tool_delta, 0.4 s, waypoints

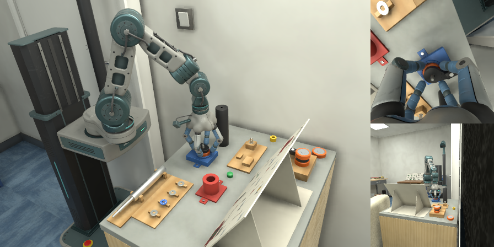R 7 688 961, 0 100 2, 35 -1 94, 54, tips 0 -36 157, 37 0 157, 0 37 157, -36 0 157. Base. Camera 744, -5 52 86, 100 9 0

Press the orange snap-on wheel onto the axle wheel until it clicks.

R478498450501500501492t500506500i493500500m500493500r506500500 B500500500
